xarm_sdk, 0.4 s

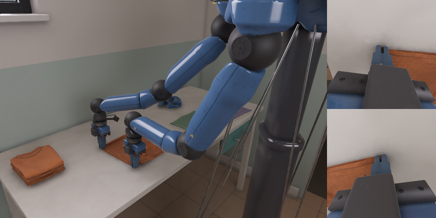R 626 -240 814, 0 0 -100, 80 -61 0, 3. L 428 -101 819, 0 0 -100, 80 -60 0, 4. Base. Camera 232 776 1484, 8 -91 -40, -100 -9 2
right.set_servo_cartesian([625.8, -239.6, 814.4, -179.9, 0.3, 52.8])
right.set_gripper_position(23)
left.set_servo_cartesian([428.1, -100.8, 819.4, 179.8, 0.0, 53.0])
left.set_gripper_position(35)
base.move(0.0, 0.0, 0.0)

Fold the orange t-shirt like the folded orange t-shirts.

right.set_servo_cartesian([618.3, -251.0, 857.8, -183.5, -4.6, 53.9])
right.set_gripper_position(0)
left.set_servo_cartesian([421.7, -107.7, 861.4, 174.8, -1.9, 54.1])
left.set_gripper_position(0)
base.move(0.1, -0.1, 0.0)
